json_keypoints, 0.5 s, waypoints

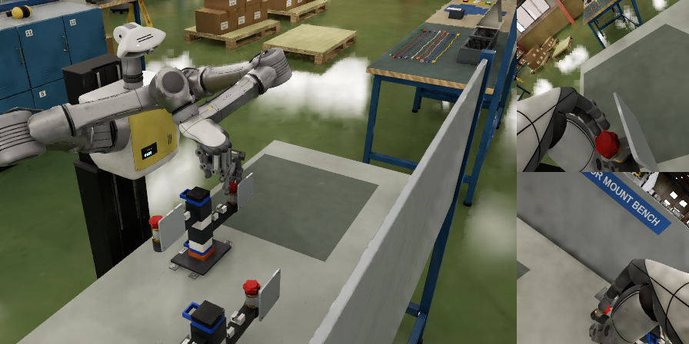R 564 -279 357, 0 0 -100, 100 0 0, 11, tips 15 32 134, 17 70 135, 7 47 80, -11 44 71. L 441 -26 155, 1 -4 -100, 23 -97 4, 46, tips 13 -20 134, 26 -82 136, 7 -82 135, -10 -43 71. Base. Camera 1157 -1096 940, -44 75 -50, 86 51 1
{"right": {"points": [564.6, -278.9, 476.5, 548.8, -279.0, 356.6, 579.3, -278.9, 356.5], "thumb": [15.5, 31.5, 133.9], "index": [16.7, 69.6, 134.9], "middle": [6.7, 46.9, 80.1], "ring": [-10.6, 43.5, 71.0]}, "left": {"points": [440.1, -21.4, 274.8, 448.8, -58.1, 156.1, 433.7, 6.2, 153.6], "thumb": [13.5, -19.6, 134.2], "index": [26.0, -81.9, 135.6], "middle": [7.2, -81.9, 134.9], "ring": [-10.5, -43.3, 71.1]}, "base": [0.0, 0.0, 0.000]}

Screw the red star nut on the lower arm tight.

{"right": {"points": [564.4, -279.1, 476.5, 548.8, -279.1, 356.6, 578.9, -279.0, 356.4], "thumb": [15.8, 31.6, 133.9], "index": [16.6, 68.9, 134.8], "middle": [7.0, 46.3, 79.7], "ring": [-10.6, 43.7, 70.7]}, "left": {"points": [437.6, -21.9, 273.7, 464.6, -46.9, 154.9, 417.5, -1.6, 152.7], "thumb": [13.4, -20.4, 134.2], "index": [26.0, -82.2, 135.6], "middle": [6.5, -82.5, 135.2], "ring": [-10.4, -43.3, 71.2]}, "base": [0.0, -0.1, 0.000]}
